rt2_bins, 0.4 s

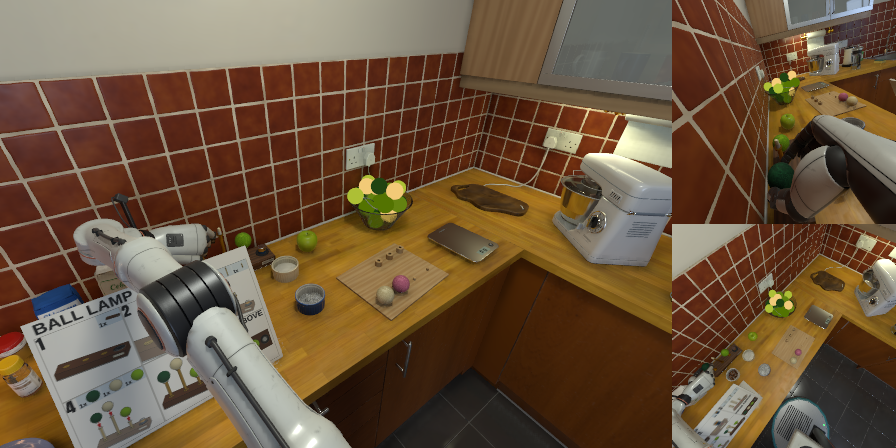R 875 -116 1071, 63 -36 -69, -49 -87 0, 26, tips 21 34 177, 21 98 178, 9 64 89, -14 61 79, -31 60 72. Base. Head -42 32. Camera 10 97 1631, 63 -57 -53, -67 -74 0

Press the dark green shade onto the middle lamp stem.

0 128 128 128 128 128 128 199 127 119 129 127 137 129 128 128 128 128 128 128 128 128 128 128 128 128 128 128
